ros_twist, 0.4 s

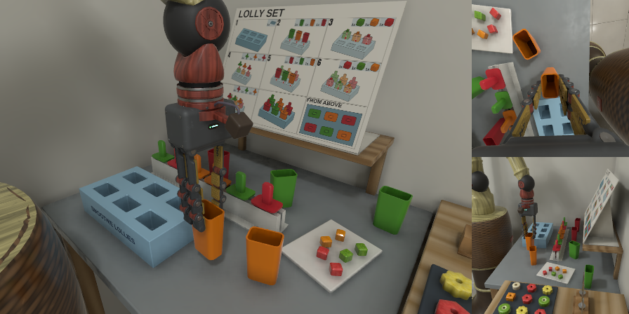R 365 -174 121, 0 -1 -100, -98 20 0, 36. Camera 74 -431 394, 75 51 -42, 57 -82 1

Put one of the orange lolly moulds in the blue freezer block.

twist: {linear: {x: 0.038, y: 0.132, z: 0.145}, angular: {x: -0.01, y: -0.02, z: 0.09}}
gripper: {position: 0.034}
